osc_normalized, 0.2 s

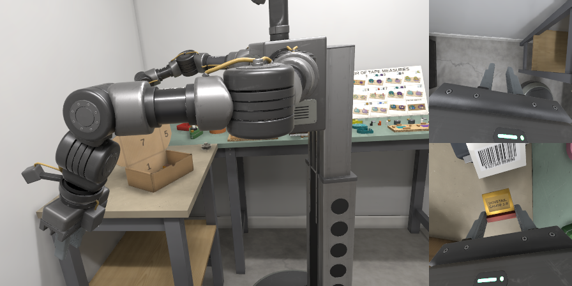R 625 -455 963, 1 0 -100, -17 -99 0, 59. L 575 561 1040, 44 -15 -88, -32 -95 0, 26. Base. Camera 274 1050 1365, 2 -95 -30, -100 1 -10

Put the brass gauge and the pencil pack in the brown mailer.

[-0.050, 0.013, 0.136, 0.000, 0.000, 0.000, 0.02, 0.000, 0.000, 0.000, 0.000, 0.000, 0.000, 0.53, 0.000, 0.000, 0.000]
